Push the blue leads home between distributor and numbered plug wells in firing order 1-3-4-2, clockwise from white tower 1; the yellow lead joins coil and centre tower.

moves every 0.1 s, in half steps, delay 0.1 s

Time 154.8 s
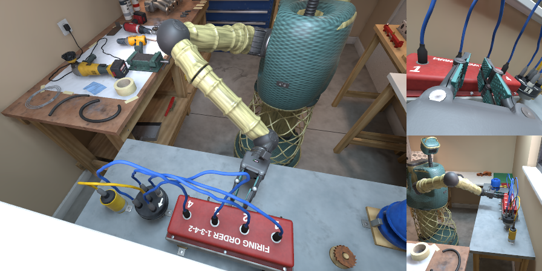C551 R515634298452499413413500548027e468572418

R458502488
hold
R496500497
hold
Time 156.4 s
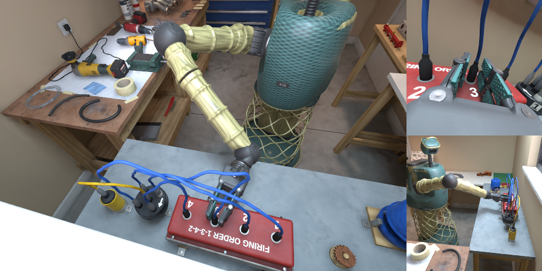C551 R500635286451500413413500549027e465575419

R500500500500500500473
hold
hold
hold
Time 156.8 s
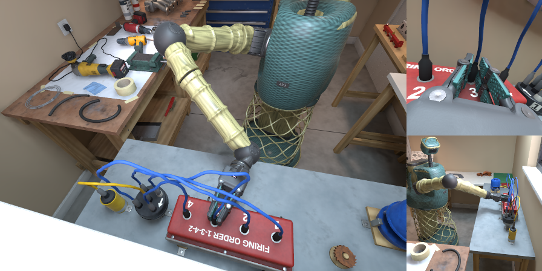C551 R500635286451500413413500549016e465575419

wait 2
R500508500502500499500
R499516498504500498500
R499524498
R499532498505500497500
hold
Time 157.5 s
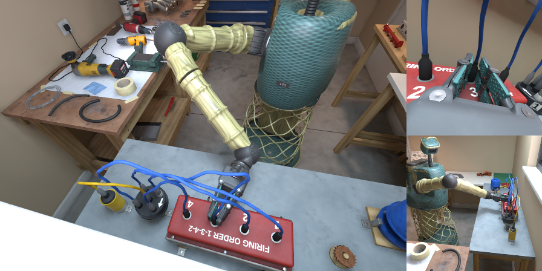C551 R500636286451500413413500549016e465576419

R499524498
R500512500503500501500
R501500502501500502500
R501498502
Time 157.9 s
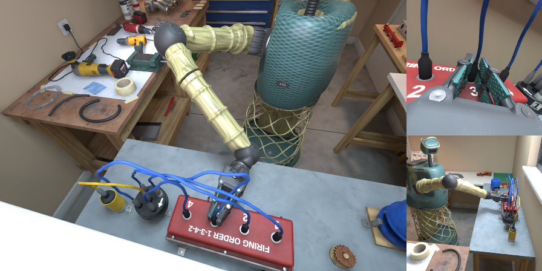C551 R500636286451500413413500549016e465575419

R501496502498500501500
hold
hold
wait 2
R501496502500500500510
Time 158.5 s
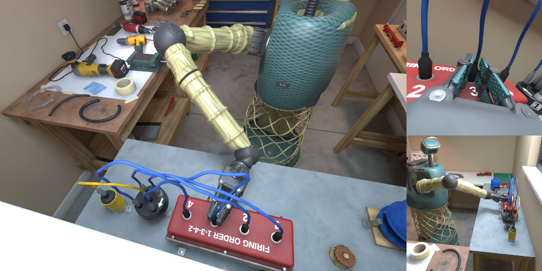C551 R500636286451499413413500549016e465575419

R501496502500500500508
hold
hold
R507502510
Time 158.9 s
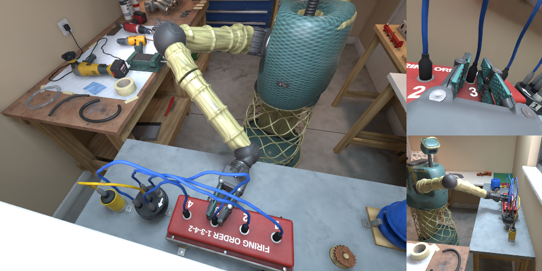C551 R500635286451499413413500549024e465575419

R517498529
R531488552502500499500
R540476571507500496500e495460530
R546464582514500493500e497442542
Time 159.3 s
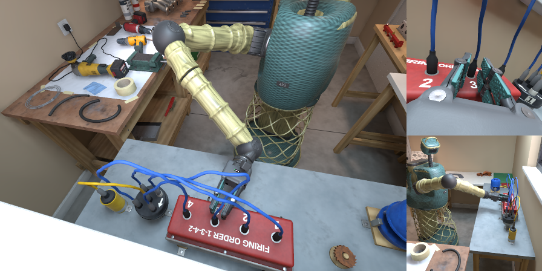C551 R503635292451500413413500549024e464573421

R549456585518500491500
R547454584520502490536
R546454582520502490500
R543458572518500491500
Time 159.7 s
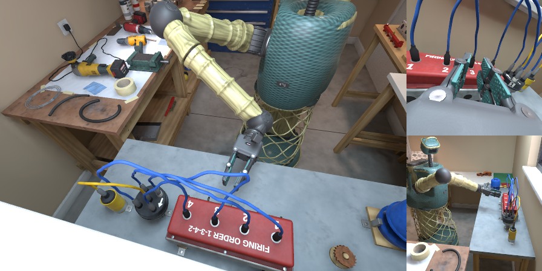C551 R513626310451513414413499549026e463561431

R533468557513500491500
R520480535508500494500
R509492513
hold
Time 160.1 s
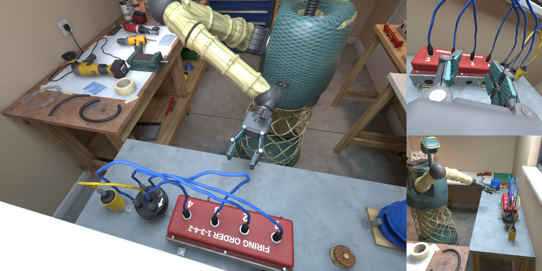C551 R520620323452524415413500549060e462554439

hold
hold
hold
hold
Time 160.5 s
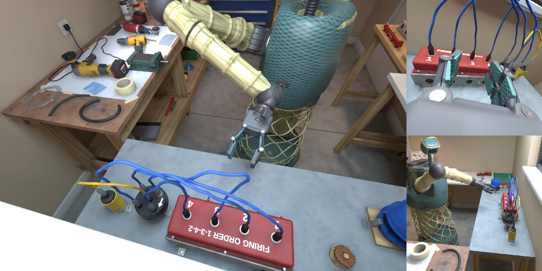C551 R521619323452525416413500549060e463553439

R500500500
hold
hold
hold
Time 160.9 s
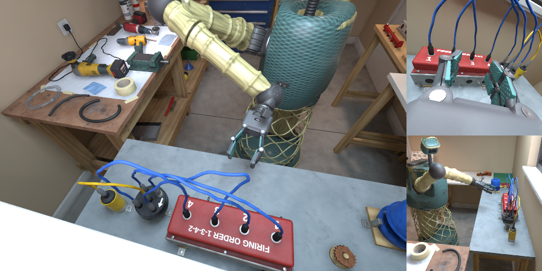C551 R521619323452525416413500549060e462553439

done
